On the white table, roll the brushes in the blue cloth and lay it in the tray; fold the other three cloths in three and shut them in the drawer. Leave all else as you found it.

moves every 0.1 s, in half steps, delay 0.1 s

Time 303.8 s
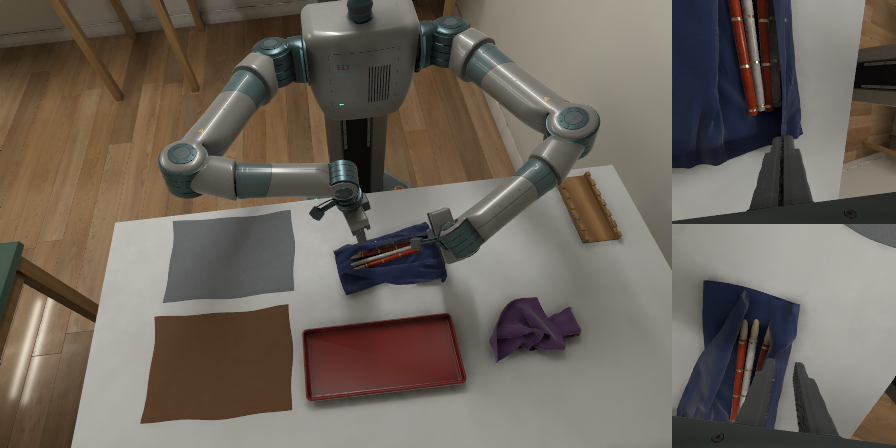C559 R505752392514599501464504593024e412673394 L555757396493582557470444577002e619679414

L501508496514500502500
hold
L501500503
hold
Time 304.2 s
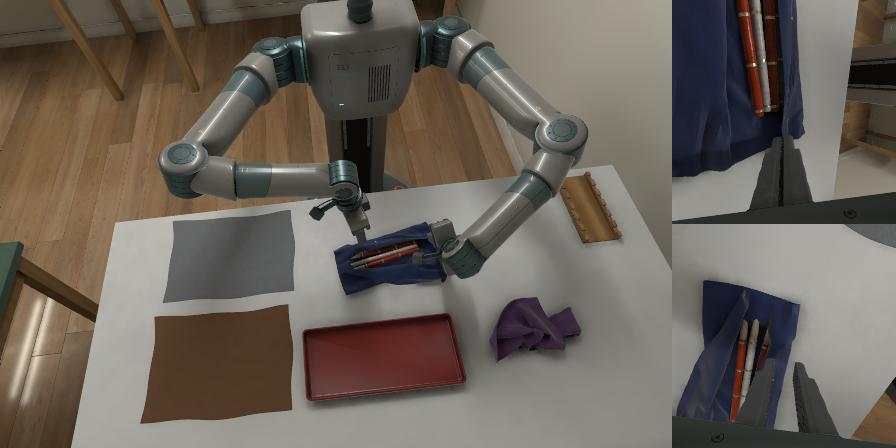C559 R505752392514599501464504593024e412673394 L555758395492577563471438572002e616682413

hold
L501500498504500500500
L501504496508500501500
L501508492510500502500
L502510490510500502500
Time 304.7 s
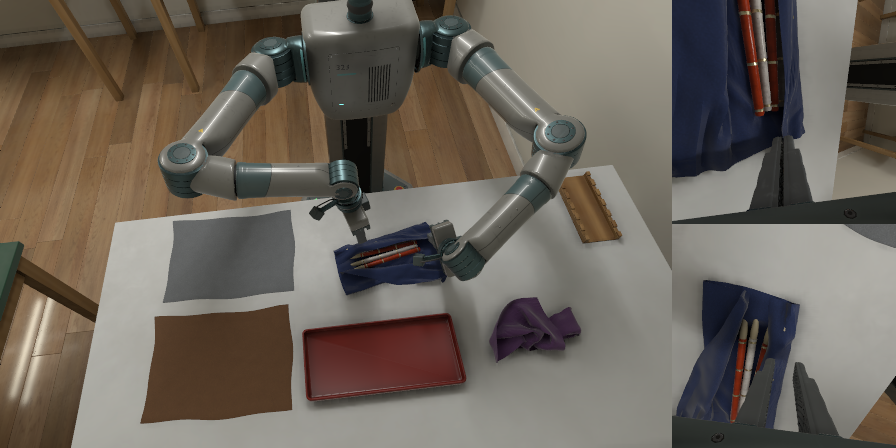C559 R505752392514599501464504593024e412673394 L555758395492576565471436571002e615683412

L501510492511500500500
L500508494509500499500
L501504496506500500500
hold
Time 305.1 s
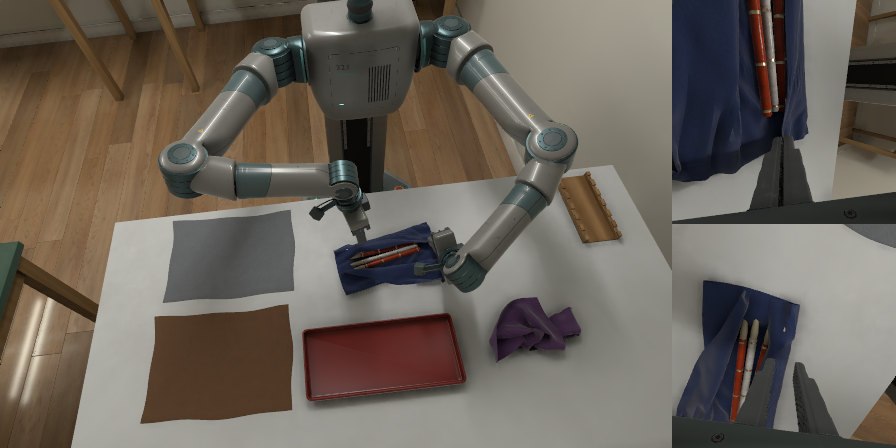C559 R505752392514599501464504593024e412673394 L556760393492572569471432567002e611687410

L500500500
hold
hold
hold
R498494499 L501498503500500500510
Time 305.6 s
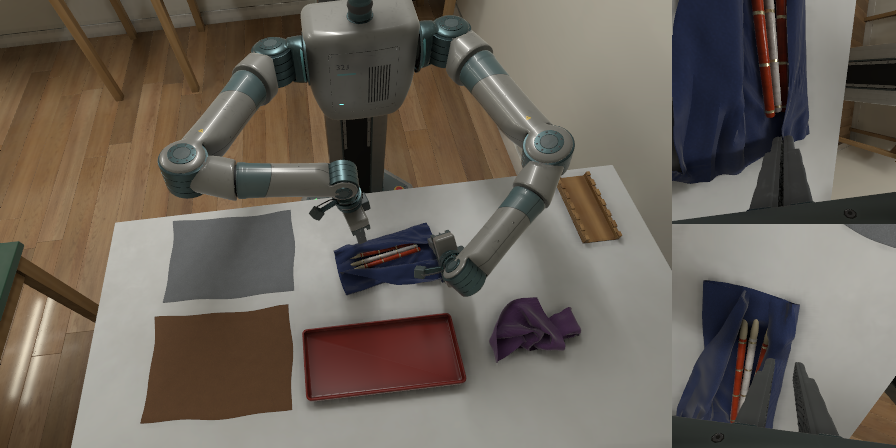C559 R505752392514599501464504593024e412673394 L556761392491571570471431566002e611687410

R497492497501500503500 L501496503500500500507
R494488493 L500494500
R493488491 L500494500
R492486488499500502500 L501492498500500500504
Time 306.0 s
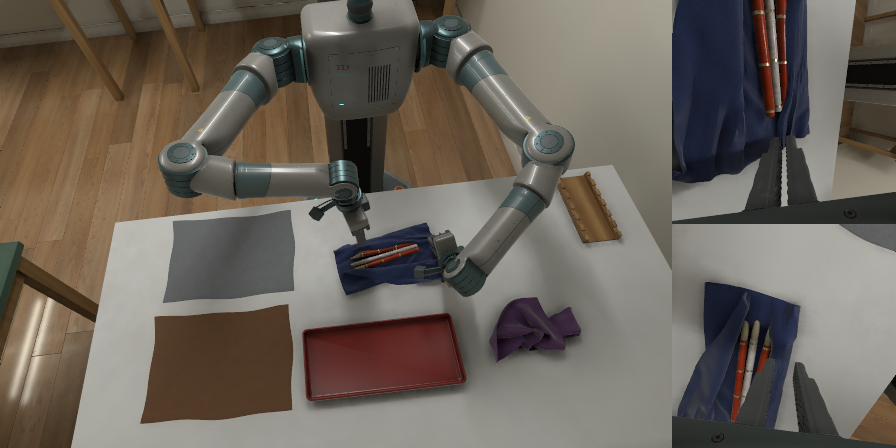C559 R505751392513599502464503593024e412672394 L556760392491571570471431566007e611687410

R490486487499500504500 L501492498500500500508
R488486487 L499490497
R485486483499502504500 L499490497500500500503
R482486475500502504500 L500484494
